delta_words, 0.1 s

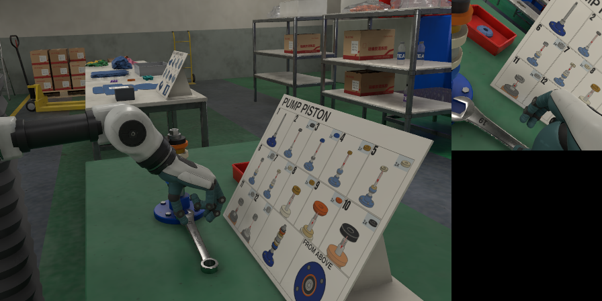R -69 347 730, 2 100 6, 95 -3 33, 33, tips 14 23 124, 23 71 125, 7 71 125, -10 41 66, -21 39 60. Base. Camera 1209, -1 29 96, 100 4 0

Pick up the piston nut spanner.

R left 1 down 12 away 1 cw 1 close 1t500500500i500500500m500499500r500500500l500500500 B500500500
